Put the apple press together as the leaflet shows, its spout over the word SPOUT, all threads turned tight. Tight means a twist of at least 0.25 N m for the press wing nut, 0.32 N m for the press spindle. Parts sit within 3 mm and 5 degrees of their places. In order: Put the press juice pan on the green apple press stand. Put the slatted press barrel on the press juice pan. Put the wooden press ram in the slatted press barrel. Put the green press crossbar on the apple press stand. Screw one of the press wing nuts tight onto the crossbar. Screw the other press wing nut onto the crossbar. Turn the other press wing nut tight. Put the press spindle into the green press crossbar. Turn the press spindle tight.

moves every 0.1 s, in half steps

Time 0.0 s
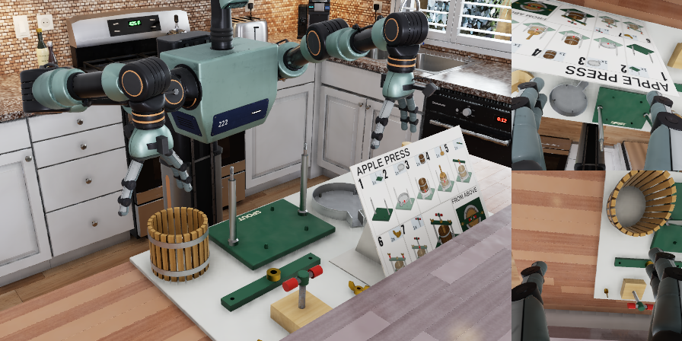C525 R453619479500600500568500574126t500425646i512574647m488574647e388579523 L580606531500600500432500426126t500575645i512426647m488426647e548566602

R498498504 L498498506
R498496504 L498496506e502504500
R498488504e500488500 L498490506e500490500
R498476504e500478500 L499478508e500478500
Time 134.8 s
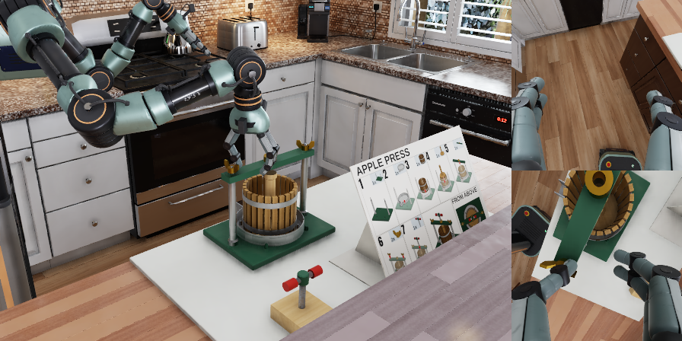C525 R499622522505599514594500465047t500466646i512530647m488530647e421586498 L451594711562574527537503407126t500575645i512426647m488426647e367612679

R460498475t500505499
R453500491
R455500513t500499500
R462498533t500497501
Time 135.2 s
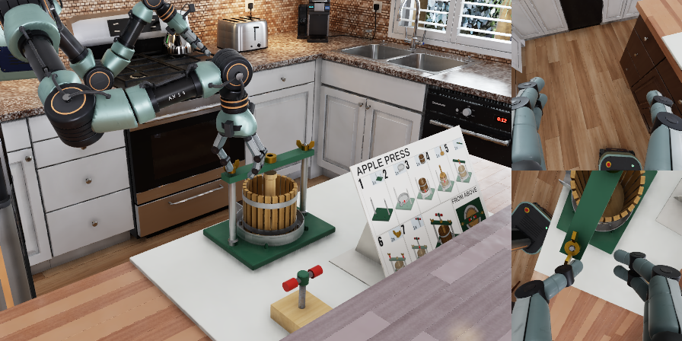C525 R492622519506599513594499465039t500474644i512530647m488530647e414581488 L451594709562574527537503407126t500575645i512426647m488426647e367612679

R481498545t500495501
R501498546
R519498537t500494501
R532498526
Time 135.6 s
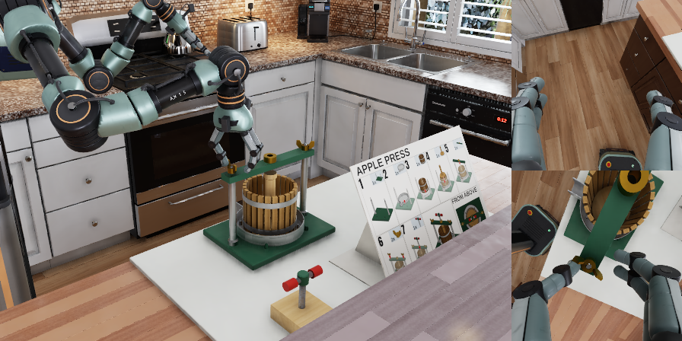C525 R490622526505599513594500465043t500470645i512530647m488530647e416586494 L451594710562574527537503407126t500575645i512426647m488426647e367612679

R539498507t500498500
R537498491500500500500
R528498474t500503500
R513498461t500505500
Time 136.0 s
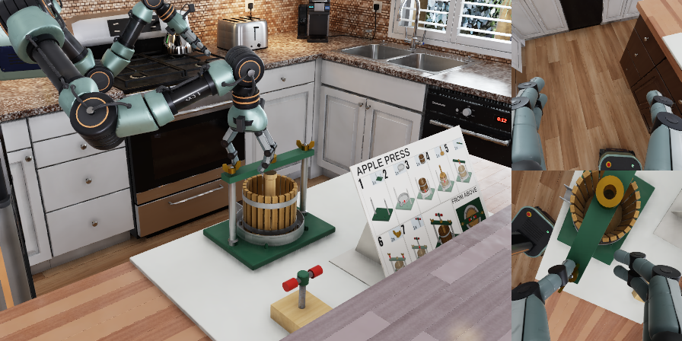C525 R498622527504599514594501465050t500463646i512530647m488530647e422588501 L451594710562574527537503407126t500575645i512426647m488426647e367612679

R495498456t500507500
R477498454t500507499
R461498467t500505499
R453500481
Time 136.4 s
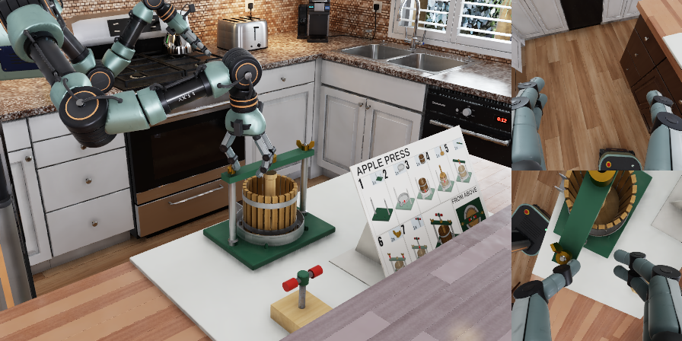C525 R496622520505599513594500465041t500472645i512530647m488530647e418584493 L451594710562574527537503407126t500575645i512426647m488426647e367612679

R454500507
R464498527t500497501
R479498542t500496501
R497496546t500495501
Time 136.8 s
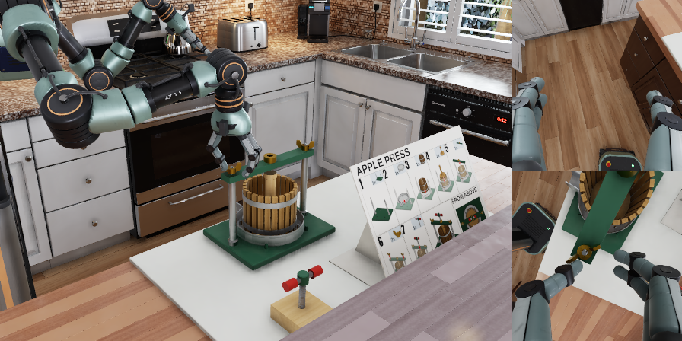C525 R489622523505599513594500465040t500473645i512530647m488530647e413582488 L451594709562574527537503407126t500575645i512426647m488426647e367612679

R517498541t500495501
R530498530t500495500
R537498511t500497500
R540498493
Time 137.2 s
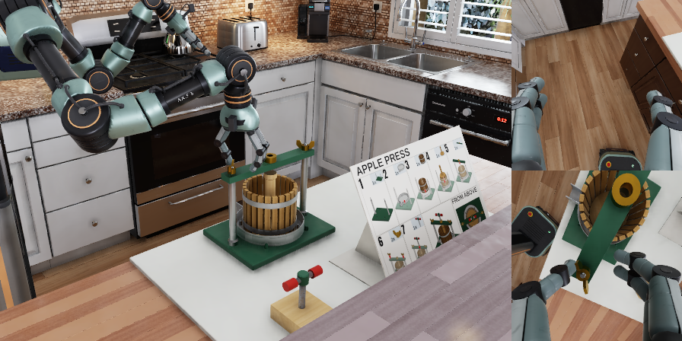C525 R494622529505599513594500465047t500466646i512530647m488530647e419589499 L451594710562574527537503407126t500575645i512426647m488426647e367612679

R530498474t500502500
R517498463t500505500
R499498456t500506499
R481498453t500507499
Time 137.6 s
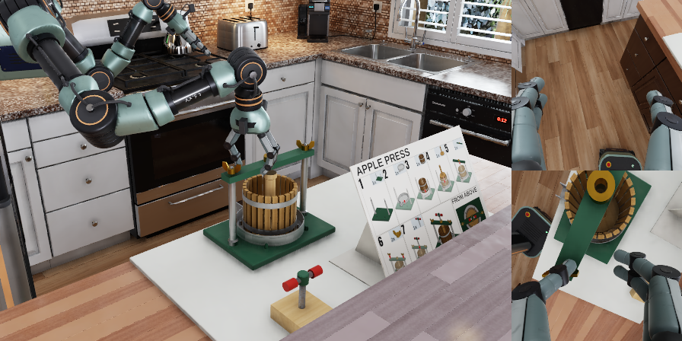C525 R499622523505599514594500465047t500466646i512530647m488530647e421587499 L451594711562574527537503407126t500575645i512426647m488426647e367612679

R463498465t500506499
R454500477
R454500501
R460498525
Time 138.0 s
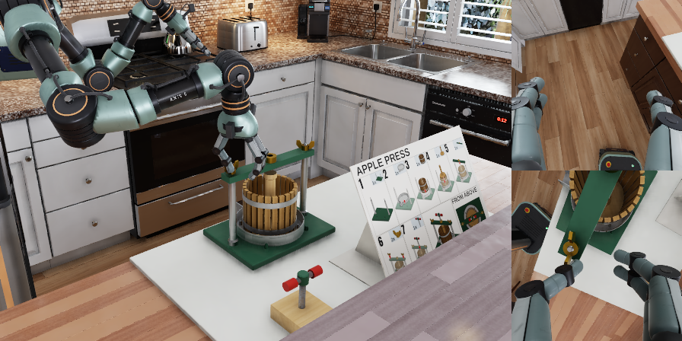C525 R492623519505599513594500465039t500474644i512530647m488530647e414581489 L451593709562574527537503407126t500575645i512426647m488426647e367612679

R477498542t500496501
R495498546t500495501
R513498541t500494501
R528498532t500494501
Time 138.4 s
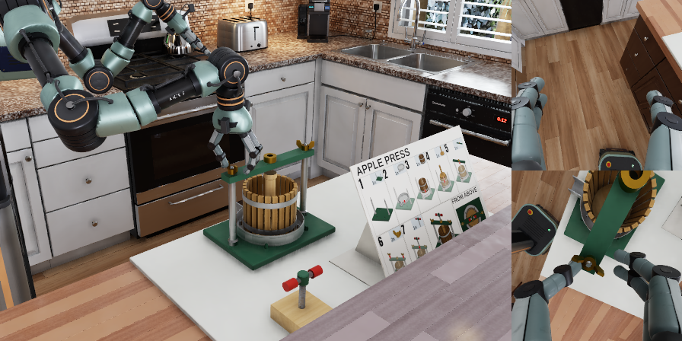C525 R491623527505599513594500465043t500470645i512530647m488530647e416586493 L451594710562574527537503407126t500575645i512426647m488426647e367612680

R537498513
R540498497
R532498478t500502500
R519498464t500504500
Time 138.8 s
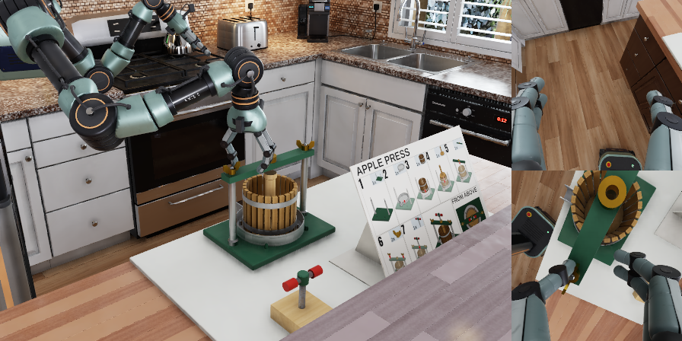C525 R498623527504599514594501465049t500464646i512530647m488530647e422589501 L451594710562574527537503407126t500575645i512426647m488426647e367612679

R501496458t500506499
R483498455t500507499
R467498460t500506499
R456500475
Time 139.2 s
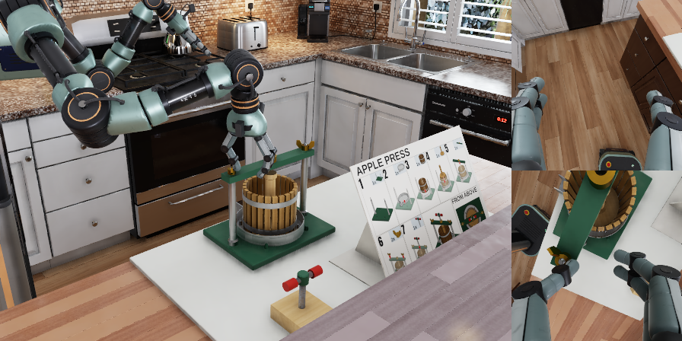C525 R497623520505599513594500465042t500471645i512530647m488530647e418585494 L451594711562574527537503407126t500575645i512426647m488426647e367612679

R452500499
R457500521
R473498538t500496501
R491496545t500495501
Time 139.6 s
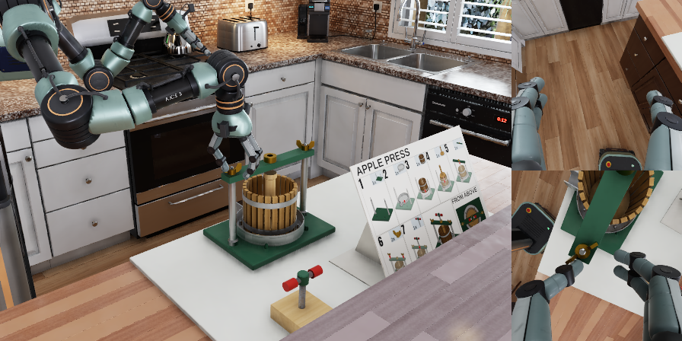C525 R490623522505599513594500465039t500474645i512530647m488530647e413582488 L451593709562574527537503407126t500575645i512426647m488426647e367612679

R511496541t500494501
R525498534t500494501
R535498517
R540498499t500499500
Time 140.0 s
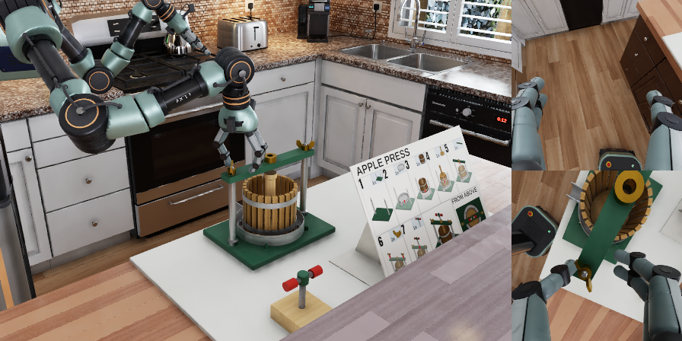C525 R494623528505599513594500465047t500466646i512530647m488530647e419589498 L451594710562574527537503407126t500575645i512426647m488426647e367612679

R535498481t500501500
R524498468t500504500
R512498469t500506499
R502498474t500508499
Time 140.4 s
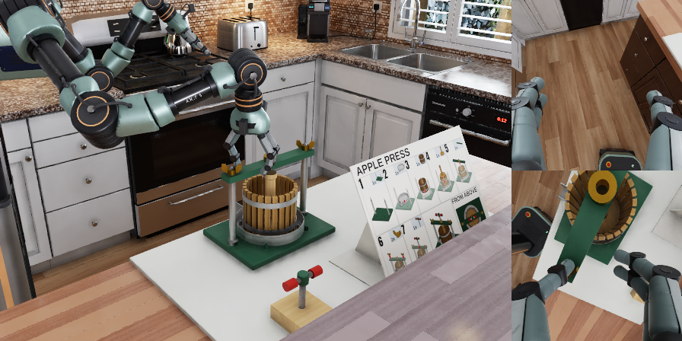C525 R500623525505599514594501465052t500461647i512530647m488530647e422588501 L451594711562574527537503407126t500575645i512426647m488426647e367612679

Rt500510498
Rt500512498
R499498480t500513498
Rt500514498
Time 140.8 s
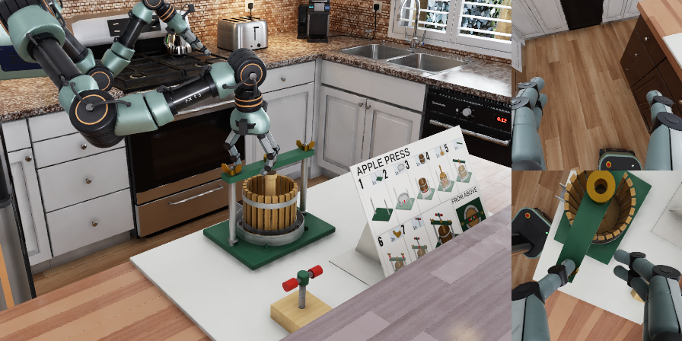C525 R500623525505599514593500464050t500463646i512530647m488530647e422588500 L451594711562574527537503407126t500575645i512426647m488426647e367612680

R499498480t500514498
Rt500513497
Rt500513497
R501498484t500514497
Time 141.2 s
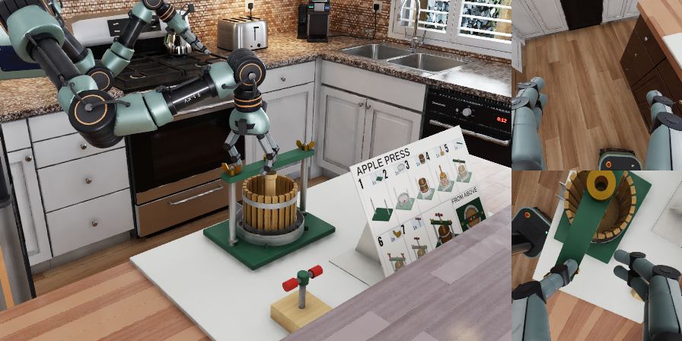C525 R499623525505599514593500464047t500466646i512530647m488530647e422588500 L451594711562574527537503407126t500575645i512426647m488426647e367612679

R498486496
R497472510t500514497
R497452510500500498500
R496440502504506496500t500499500
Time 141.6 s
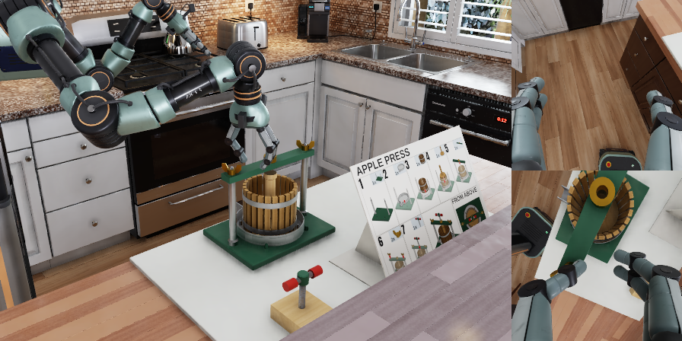C525 R499618526506599513593499464034t500479643i512530647m488530647e423587500 L452594709562574527537503407126t500575645i512426647m488426647e367612679

R500458472508516493500t500492502
R506488441509524491500t500490502
R510518415511528489500
R511538405511528491500
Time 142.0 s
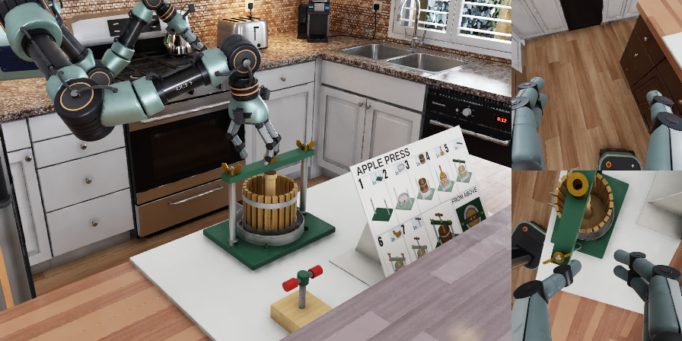C525 R501614518513598517588497452042t500471645i512530647m488530647e418578489 L451594710562574527537503407126t500575645i512426647m488426647e367612679

R512544413510524493500
R511540425508522493500
R505522458
hold
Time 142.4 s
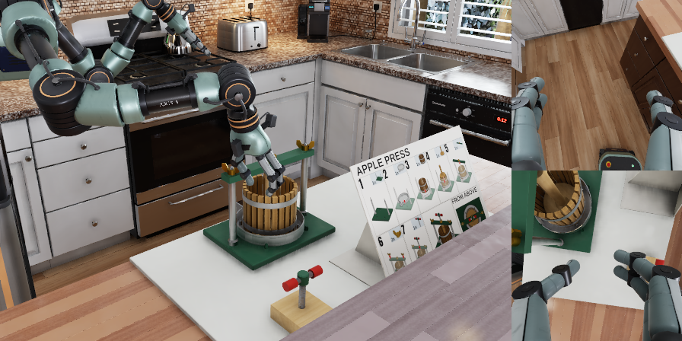C525 R505623500520596521578497438044t500469645i512530647m488530647e413573483 L451594710562574527537503407126t500575645i512426647m488426647e367612680

R496498502500502498500
R494496502
hold
hold
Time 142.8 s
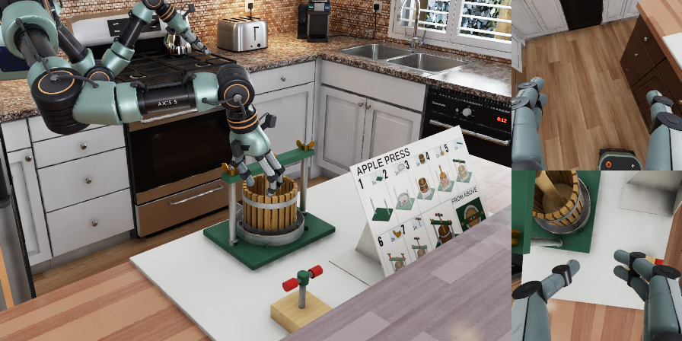C525 R504623500521595521578496437044t500469645i512530647m488530647e412572482 L451594710562574527537503407126t500575645i512426647m488426647e367612680

hold
hold
B501497500
B505486500
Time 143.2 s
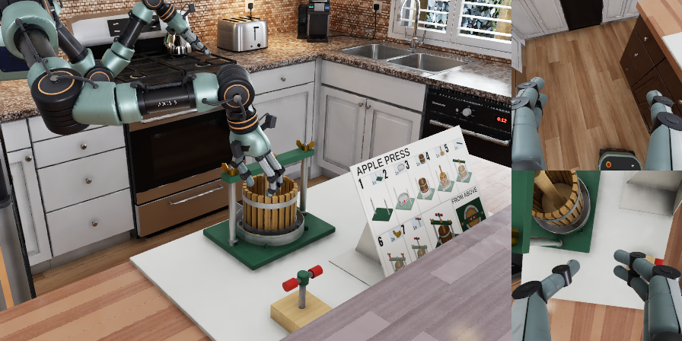C525 R505623500521595521578496437044t500469645i512530647m488530647e412572482 L452594710562574527537503407126t500575645i512426647m488426647e367612679

B510471501
B514459501
B516454500
B515456500
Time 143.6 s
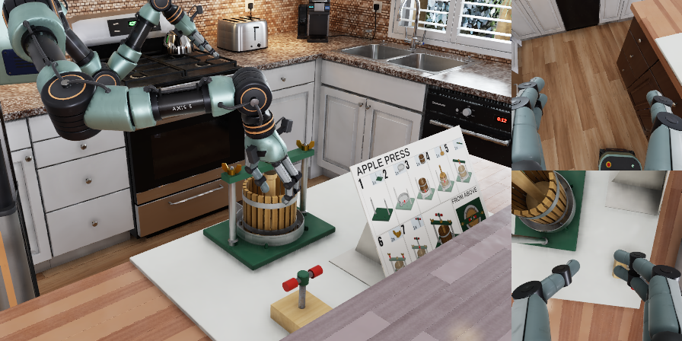C525 R515623488521595521578496437044t500469645i512530647m488530647e423572470 L462594698562574527537503407126t500575645i512426647m488426647e378612667

B512466500
B506482500
hold
hold
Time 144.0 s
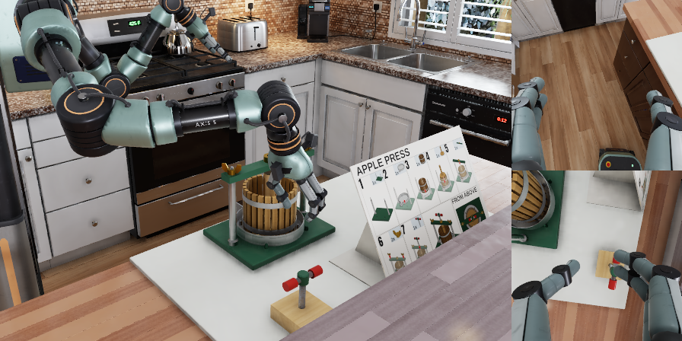C525 R523624479521595522578497437044t500469645i512530647m488530647e429571461 L470594688562574527537504407126t500575645i512426647m488426647e383612661

hold
hold
hold
hold
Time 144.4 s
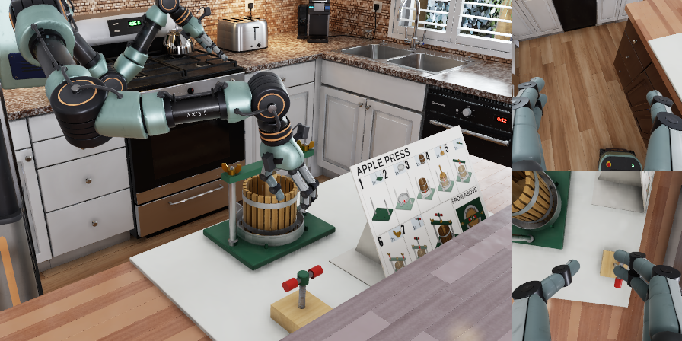C525 R520622482522595521578496437044t500469645i512530647m488530647e429572463 L466594692562574527537503407126t500575645i512426647m488426647e383612660

hold
hold
hold
hold
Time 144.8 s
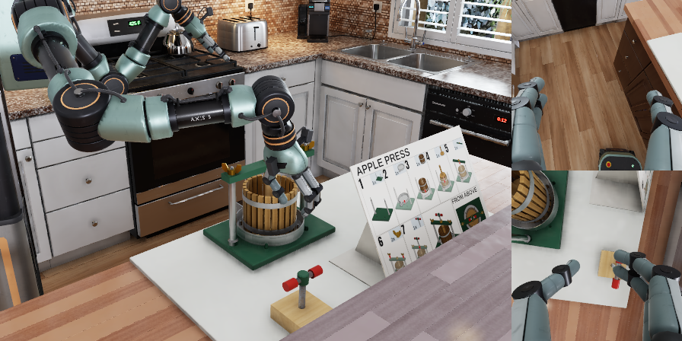C525 R521623480521595521578497437044t500469645i512530647m488530647e429572462 L468594690562574527537503407126t500575645i512426647m488426647e383612660

R500524476504508498500t500501500i500499500m500499499
R510554447510516497500
R509566435512518495500m500499500
R508560439512518493500
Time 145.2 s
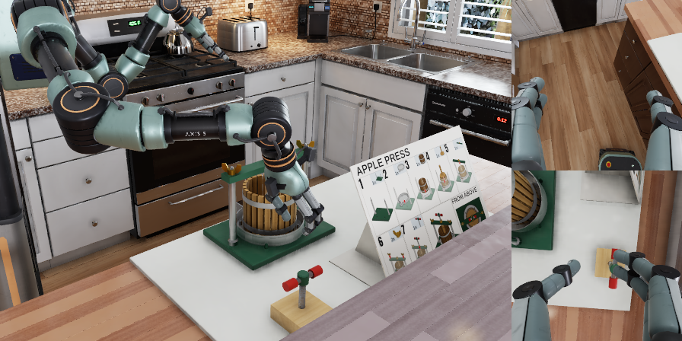C525 R523632472525594524572499431042t500470645i512529646m488529646e429574463 L468594690562574527537503407126t500575645i512426647m488426647e383612660

R502552448508518493500
R499538462506516494500
R497520480
R495506492
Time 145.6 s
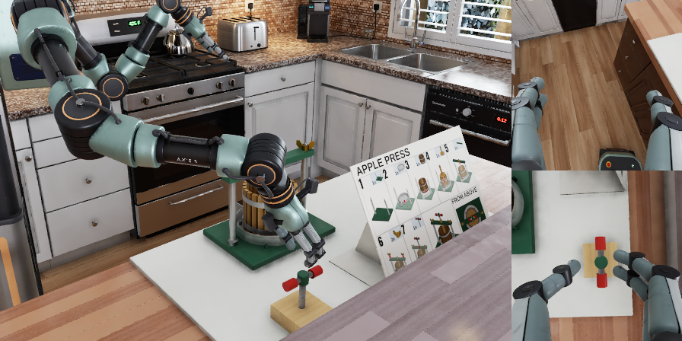C525 R524641463531592526564500423042t500470645i512529646m488529647e428577464 L468594690562574527537503407126t500575645i512426647m488426647e383612660

hold
hold
hold
R496496502
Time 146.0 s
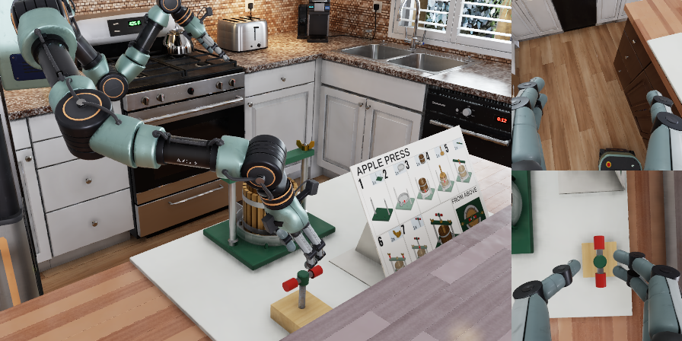C525 R524641463531592526564500423042t500470645i512529646m488529647e428577464 L468594690562574527537503407126t500575645i512426647m488426647e383612660

hold
R496496500
R496496500
hold
hold
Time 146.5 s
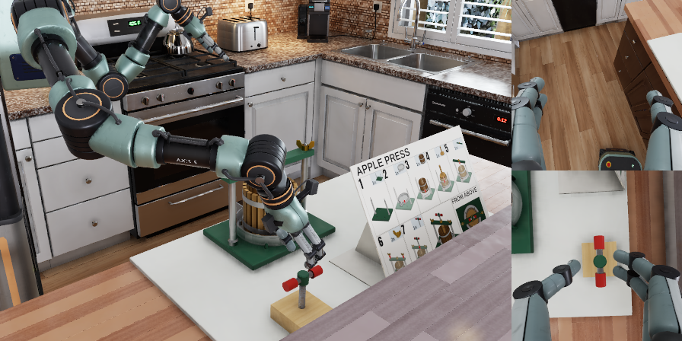C525 R524641463531592526564500423042t500470645i512529646m488529647e428577464 L468594690562574527537503407126t500575645i512426647m488426647e383612660

R498516500502500498500
R500536500
R500542502
R498538502500502500500
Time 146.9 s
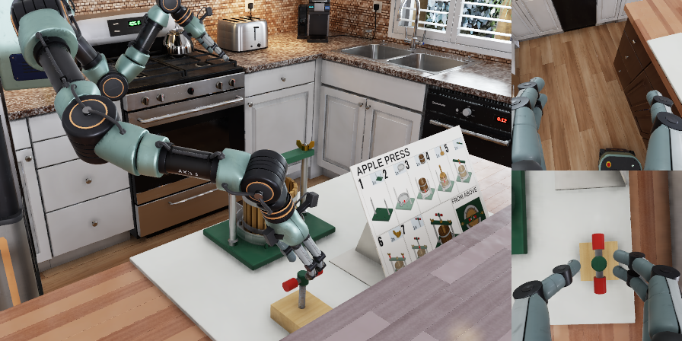C525 R525648463531591527564500423042t500470645i512529646m488529647e430581468 L468594690562574527537503407126t500575645i512426647m488426647e383612660

R496536500
R496530500
R496516502
hold
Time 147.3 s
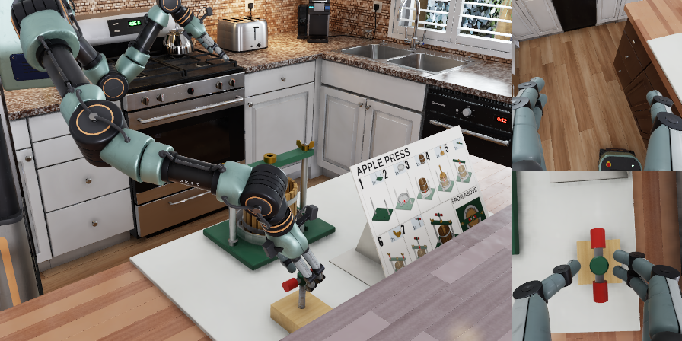C525 R525654463532591527564501423042t500470645i512529646m488529647e432584471 L468594690562574527537503407126t500575645i512426647m488426647e383612660

hold
hold
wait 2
R498496498
hold
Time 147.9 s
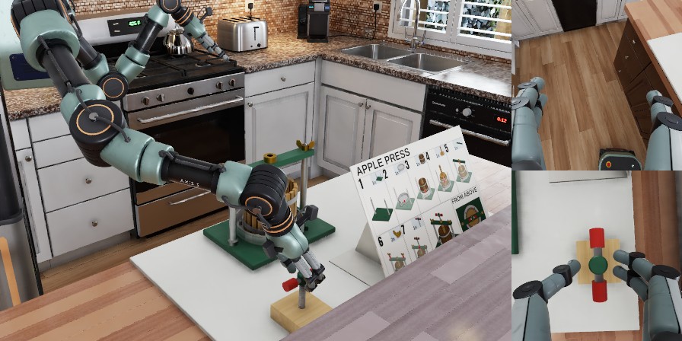C525 R525654462532591527564500423042t500470645i512529646m488529647e432584471 L468594690562574527537503407126t500575645i512426647m488426647e383612660

hold
hold
Rt500504500i500495500m500495500
hold
Rt500504500i500495500m500495500
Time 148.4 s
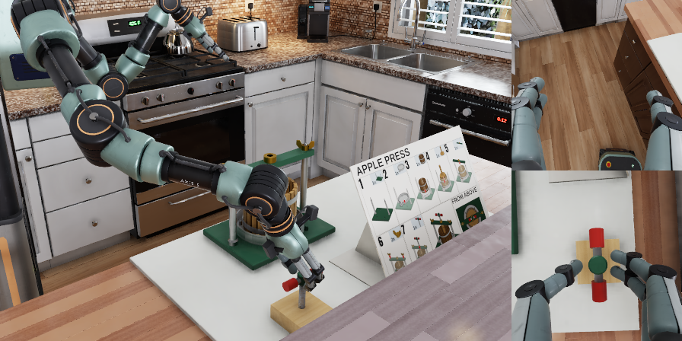C525 R525654462532591527564500423034t500474645i512525646m488525647e432584471 L468594690562574527537503407126t500575645i512426647m488426647e383612660

Rt500504500i500495500m500495500
Rt500504500i500495500m500495500
Rt500504500i500495500m500495500
Rt500504500i500495500m500495500
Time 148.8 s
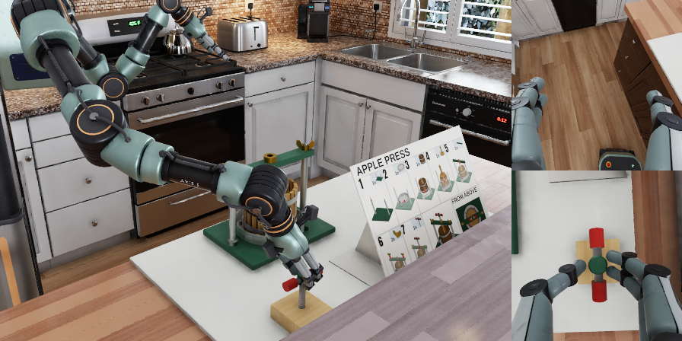C525 R525654462532591527564500423024t500478645i512519646m488519647e432584471 L468594690562574527537503407126t500575645i512426647m488426647e383612660

Rt500504500i500495500m500495500
Rt500504500i500495500m500495500
Rt500504500i500495500m500495500
Rt500501499i500499499m500498499
R496498502t500505498i500496498m500496498
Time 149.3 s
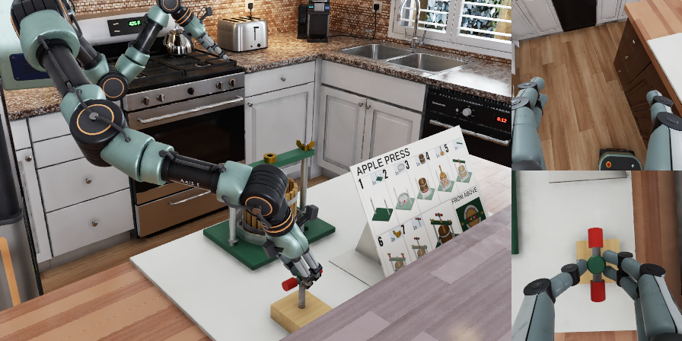C525 R525654462532591527564500423019t500480645i512516647m488515647e432584471 L468594690562574527537503407126t500575645i512426647m488426647e383612660

Rt500510496i500493497m500493497
Rt500511496
R496484500i500493498m500493498
R496460500
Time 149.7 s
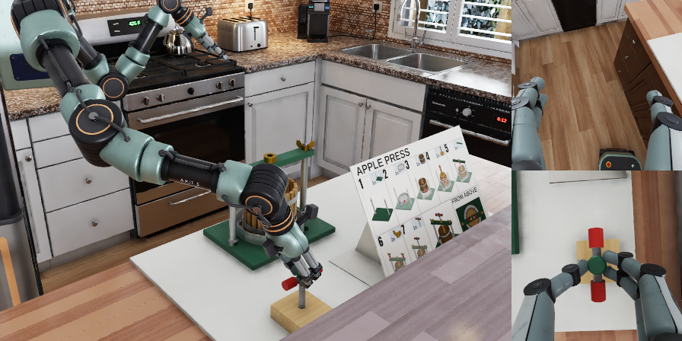C525 R525652462531591527564500423016t500482645i512515646m488515647e432583471 L468594690562574527537503407126t500575645i512426647m488426647e383612660

R496440500i500492497m500492497
R494434502t500509497
R496446502
R496470502
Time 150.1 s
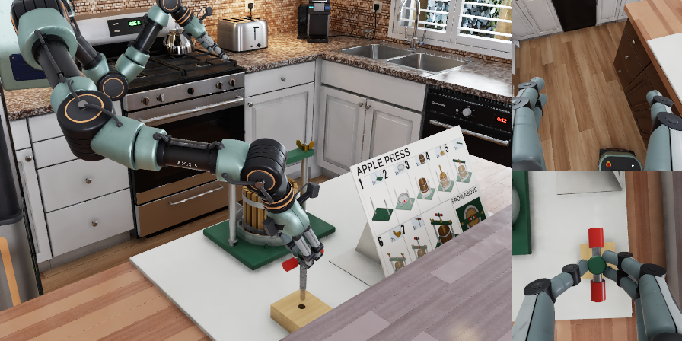C525 R525642462532591526564500423016t500482645i512515646m488515646e429578465 L468594690562574527537503407126t500575645i512426647m488426647e383612660

hold
hold
hold
hold
